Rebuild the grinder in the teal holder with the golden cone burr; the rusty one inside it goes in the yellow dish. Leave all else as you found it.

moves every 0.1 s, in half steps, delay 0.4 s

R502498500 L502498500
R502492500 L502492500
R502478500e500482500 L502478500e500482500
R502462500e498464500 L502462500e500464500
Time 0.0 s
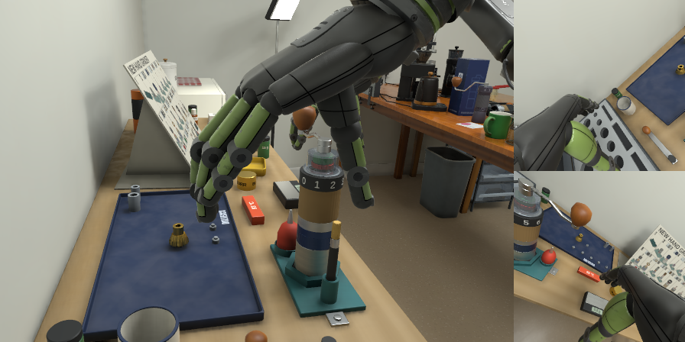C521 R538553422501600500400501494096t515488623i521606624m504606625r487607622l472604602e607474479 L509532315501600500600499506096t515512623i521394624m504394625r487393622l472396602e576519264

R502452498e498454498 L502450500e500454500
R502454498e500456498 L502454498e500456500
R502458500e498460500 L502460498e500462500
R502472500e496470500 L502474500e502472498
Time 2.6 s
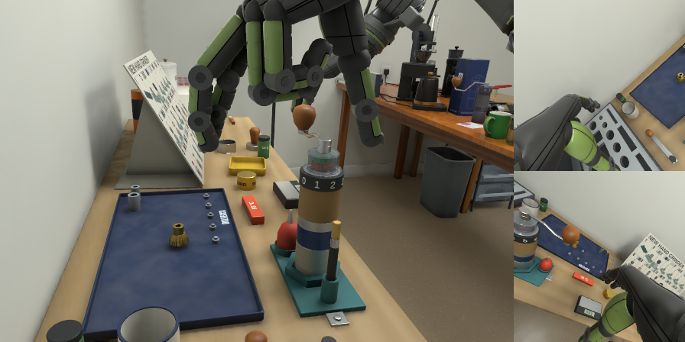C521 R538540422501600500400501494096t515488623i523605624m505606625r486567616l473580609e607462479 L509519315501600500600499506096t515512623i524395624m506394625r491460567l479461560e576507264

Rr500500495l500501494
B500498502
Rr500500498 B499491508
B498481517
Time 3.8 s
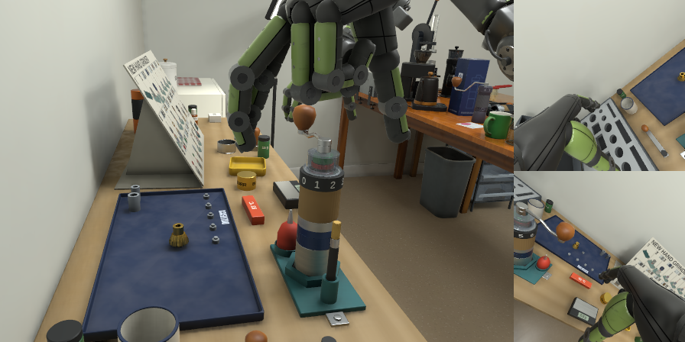C521 R532540428501600500402501481096t515488623i524605624m506606625r490540567l478539559e591462496 L517519318501600500598500518096t515512623i524395624m506394625r491460567l479461560e592506278

B495442553
B495447548
B496453542
B496461535
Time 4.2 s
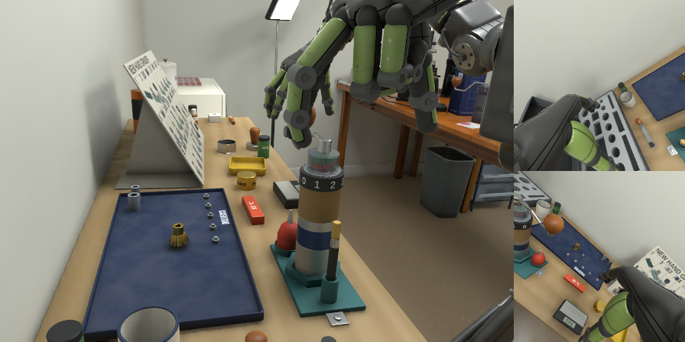C521 R523540435501600500406501465096t515488623i524605624m506606625r490540567l478539559e570462511 L527519324501600500594499535096t515512623i524395624m506394625r491460567l479461560e608507297

B497470527
B498481518
L506498495 B499492508
hold
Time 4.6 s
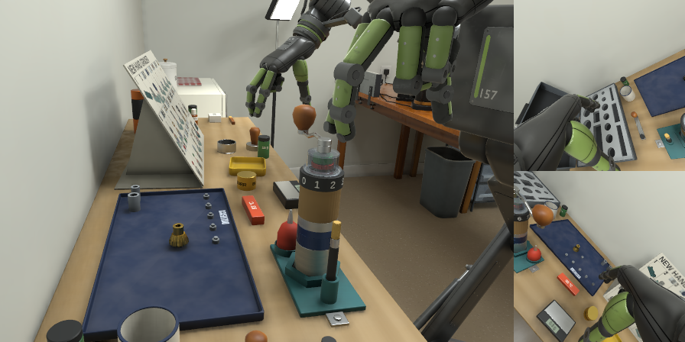C521 R514540440501600500413501451096t515488623i524605624m506606625r490540567l478539559e552462521 L534519331501600500588499548096t515512623i524395624m506394625r491460567l479461560e617507313

hold
hold
hold
hold
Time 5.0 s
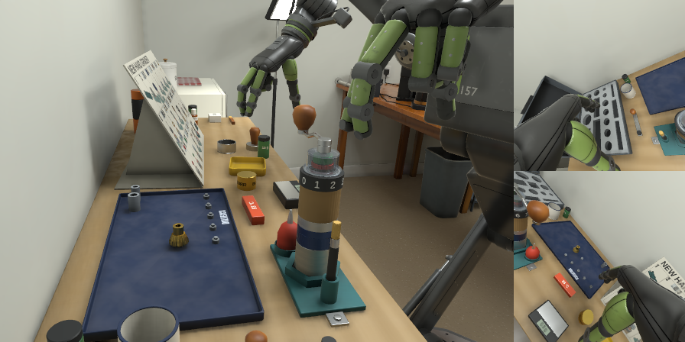C521 R512540441501600500414501448096t515488623i524605624m506606625r490540567l478539559e547461522 L536519332501600500586499551096t515512623i524395624m506394625r491460567l479461560e620507317

hold
hold
hold
hold
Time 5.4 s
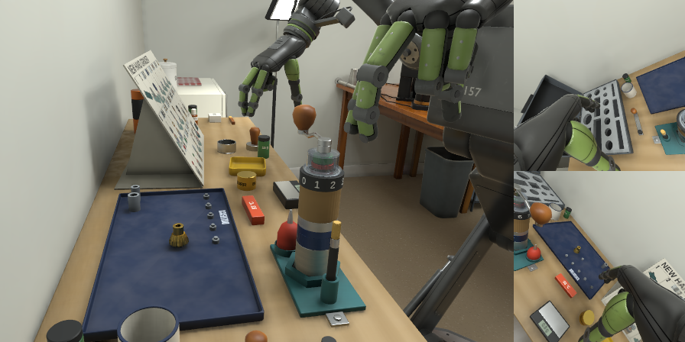C521 R512540440501600500414501448096t515488623i524605624m506606625r490540567l478539559e548462523 L536519332501600500586499551096t515512623i524395624m506394625r491460567l479461560e620507317

R500496502
R497494508500502500500
R493490515498506502500
R490488519496508502500
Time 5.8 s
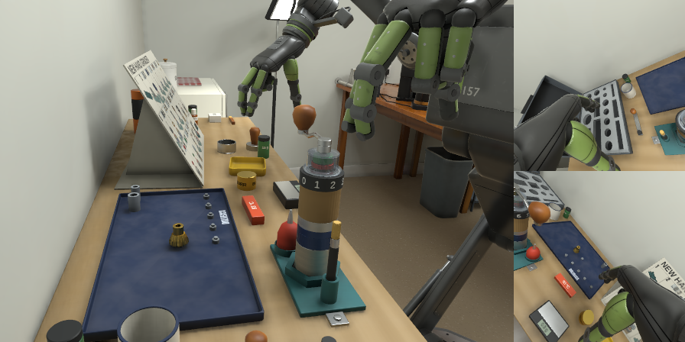C521 R512540440501600500414501448096t515488623i524605624m506606625r490540567l478539559e548462523 L536519332501600500586499551096t515512623i524395624m506394625r491460567l479461560e619507318

R486484523496510502500
R483482530496512502500e516504523
R481480534496514502500e521504526
R482478538494516503500e521512530
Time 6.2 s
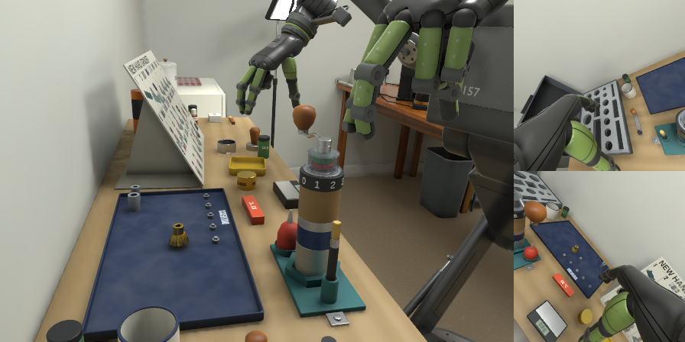C521 R511539442500600499413500451096t515488623i524605624m506606625r490540567l478539559e549463526 L536519332501600500586499551096t515512623i524395624m506394625r491460567l479461560e620507318

R482480542494516503500e522518536
R482480544492518503500e524520540
R482480546490518501500e524526540
R484484546490518499500
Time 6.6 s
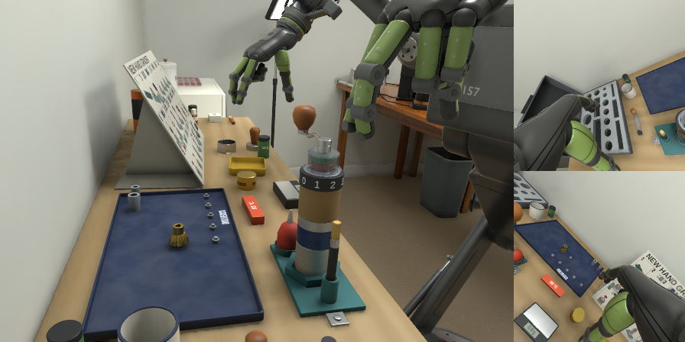C521 R506535449499600496409497459096t515488623i524605624m506606625r490540567l478539559e553465532 L536519332501600500586499551096t515512623i524395624m506394625r491460567l479461560e620507318

R486488544490518497500
R490490541488518497500
R493492535485516495500e516552537
R497498528485512493500e511558533
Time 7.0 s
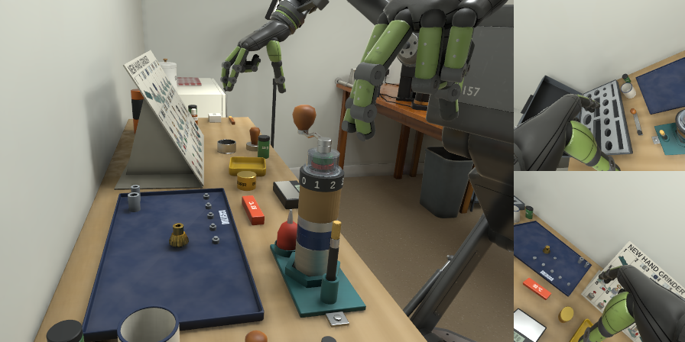C521 R502532458497599489404494472096t515488623i524605624m506606625r490540567l478539559e558471541 L536519332501600500586499551096t515512623i524395624m506394625r491460567l479461560e620506318

R498502520485510493500e505560526
R499504512485508493500e500560520
R502504502485506491500e491564513
R505506489487502491500e482566506
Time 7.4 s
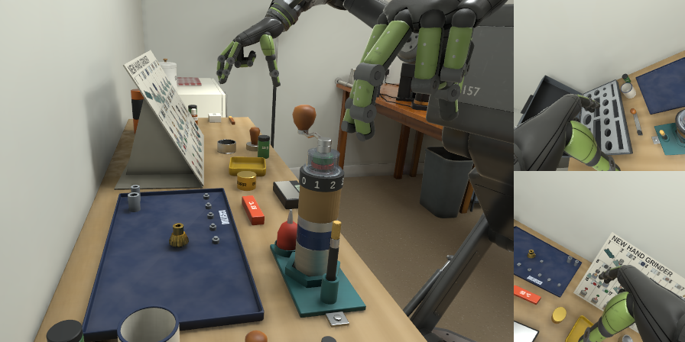C521 R500530466498598479401495485096t515488623i524605624m506606625r490540567l478539559e562482549 L536519332501600500586499551096t515512623i524395624m506394625r491460567l479461560e620507318

R508506479487498491500e478562498
R509504471487494491500e473556493
R512500461489492491500e466552485
R513498452491488493500e459546476
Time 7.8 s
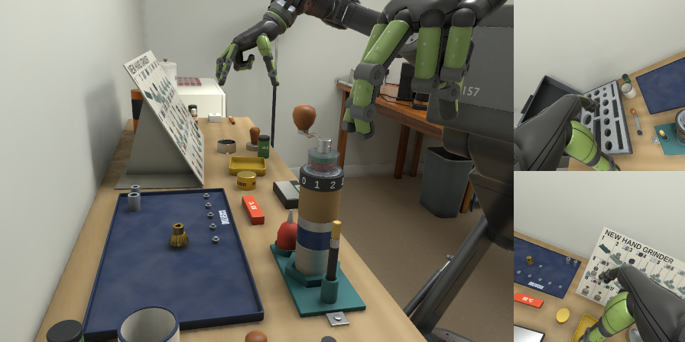C521 R499531467503595468400500490096t515488623i524605624m506606625r490540567l478539559e560496552 L536519332501600500586499551096t515512623i524395624m506394625r491460567l479461560e619507318

R515494448495486494500
R519488444498484496500e450536465
R520486440498482498500e454512464
R522480440500480500500e456500462
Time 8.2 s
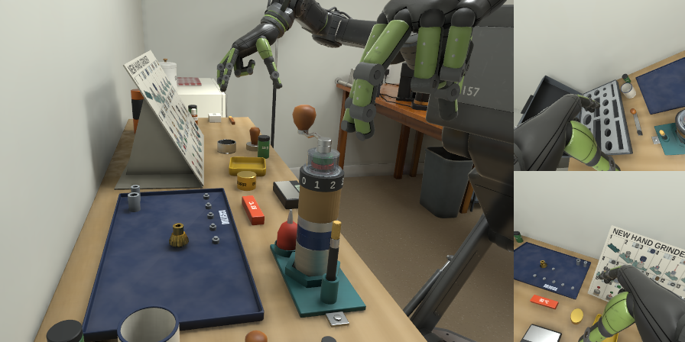C521 R501532460511591460401505485096t515488623i524605624m506606625r490540567l478539559e553507549 L536519332501600500586499551096t515512623i524395624m506394625r491460567l479461560e619507318

R524478441504480502500e454496456
R525474443506482503500e453488452
R527474447509482505500e457482454
R528474453511482509500e463476453 Le500500502
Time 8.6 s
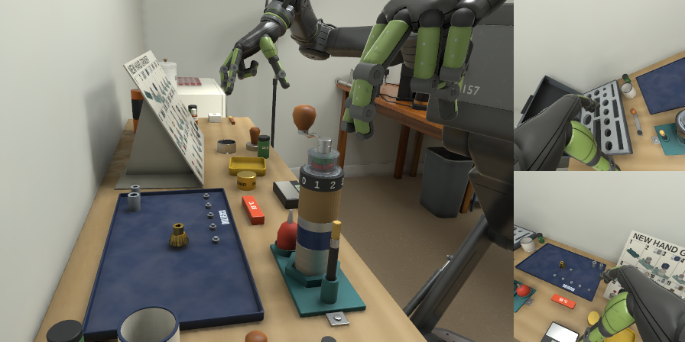C521 R505531448518590460404508473096t515488623i524605624m506606625r490540567l478539559e543512541 L536519332501600500586499551096t515512623i524395624m506394625r491460567l479461560e620507318

R526472457513482511500e467470453
R524472461513484511500e471464455
R523472468513488511500e478458460
R521474472513490511500e482458462
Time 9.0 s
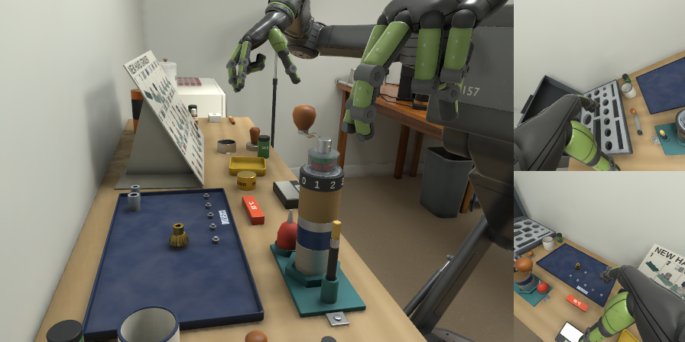C521 R510526436521593468409507460096t515488623i524605624m506606625r490540567l478539559e534508530 L536519332501600500586499551096t515512623i524395624m506394625r491460567l479461560e620506318

R520476476515490513500e485460465
R516478482515490513500e491458469
R515478487513492513500e495458472
R513478489511496511500e496466476
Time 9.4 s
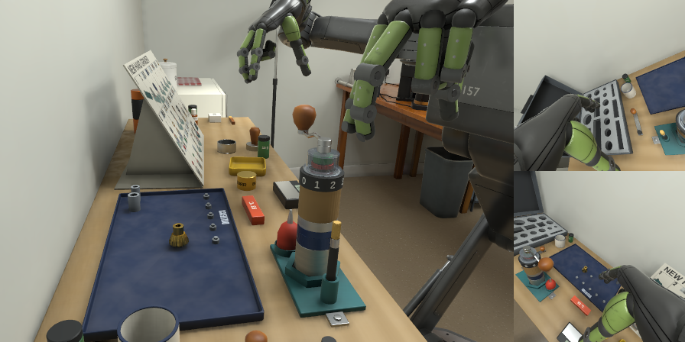C521 R514521429516597480413504450096t515488623i524605624m506606625r490540567l478539559e529500522 L536519332501600500586499551096t515512623i524395624m506394625r491460567l479461560e620506318

R511480491509496511500e498470478
R509484493509498509500e500470482
R508486497509498507500e503472486
R506488497507498505500e501480490
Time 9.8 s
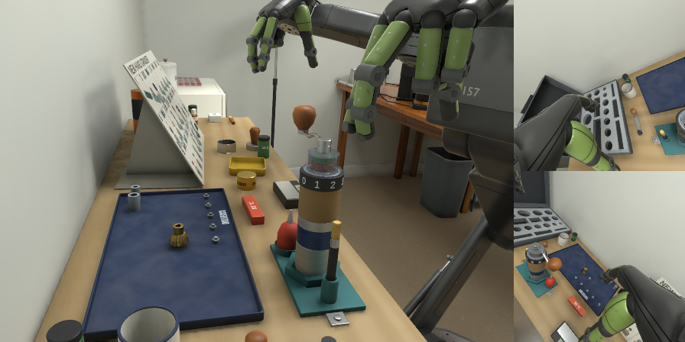C521 R517516425508599492416502445096t515488623i524605624m506606625r490540567l478539559e528491515 L536519332501600500586499551096t515512623i524395624m506394625r491460567l479461560e620506318

R504492498504498504500e501486492
R504494500502500504500
hold
hold
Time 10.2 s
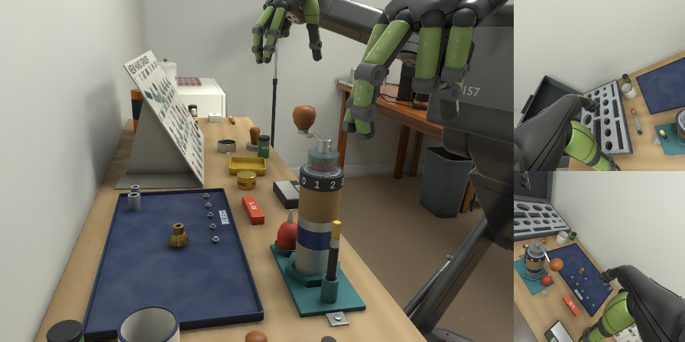C521 R518513424502600498417501444096t515488623i524605624m506606625r490540567l478539559e528486512 L536519332501600500586499551096t515512623i524395624m506394625r491460567l479461560e620506318

hold
hold
hold
R504496502
